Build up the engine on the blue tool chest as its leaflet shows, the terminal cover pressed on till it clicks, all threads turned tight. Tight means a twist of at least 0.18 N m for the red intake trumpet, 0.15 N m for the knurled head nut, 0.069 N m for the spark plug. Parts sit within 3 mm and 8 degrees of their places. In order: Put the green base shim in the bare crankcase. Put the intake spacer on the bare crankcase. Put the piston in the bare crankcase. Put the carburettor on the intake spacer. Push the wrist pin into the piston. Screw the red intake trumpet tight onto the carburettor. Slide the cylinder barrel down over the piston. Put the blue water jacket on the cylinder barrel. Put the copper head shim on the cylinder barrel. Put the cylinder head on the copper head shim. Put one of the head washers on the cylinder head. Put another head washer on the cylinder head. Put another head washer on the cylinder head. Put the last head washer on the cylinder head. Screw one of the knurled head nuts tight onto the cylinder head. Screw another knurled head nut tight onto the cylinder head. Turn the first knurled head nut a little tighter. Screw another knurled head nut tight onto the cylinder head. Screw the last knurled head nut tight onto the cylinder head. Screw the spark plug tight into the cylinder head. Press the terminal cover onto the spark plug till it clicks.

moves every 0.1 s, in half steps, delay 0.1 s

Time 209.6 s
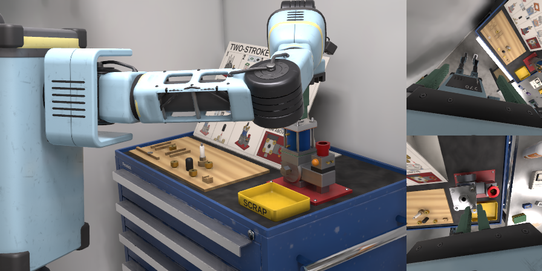C517 R549596588499600500566501424014e528565518 L425524648499600500592501462110e357495627

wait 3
R498502501
R499506503
R499508503499502498500
R501508502
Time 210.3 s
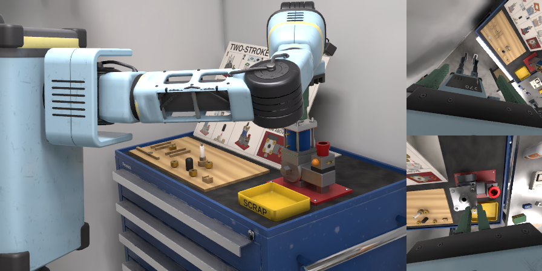C517 R549597589500600500566500425014e528565518 L425524648499600500592501462110e357495627

R500508500
R500508500
R500506500
R500506500
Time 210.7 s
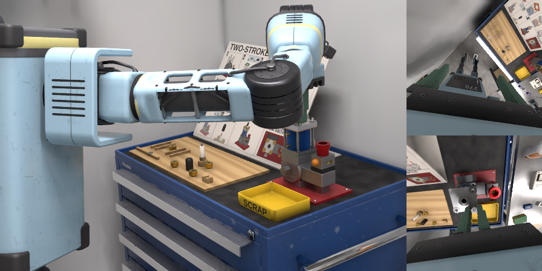C517 R549599589500600500565500424014e528565518 L425524647499600500592501462110e357495627

R500508500
R500510500
R500508500
hold
